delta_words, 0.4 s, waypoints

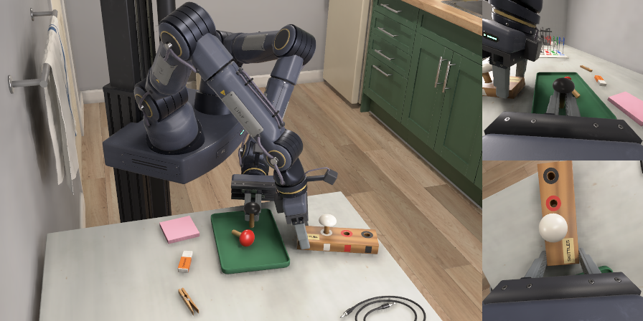R 147 750 993, 25 97 -2, -8 0 -100, 59. L 28 736 1050, -6 17 -98, -100 -1 6, 10. Camera 773, 0 49 87, 100 0 0

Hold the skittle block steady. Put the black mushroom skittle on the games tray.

R up 1 tipaway 0 open 23 L right 0 tipaway 0 open 28
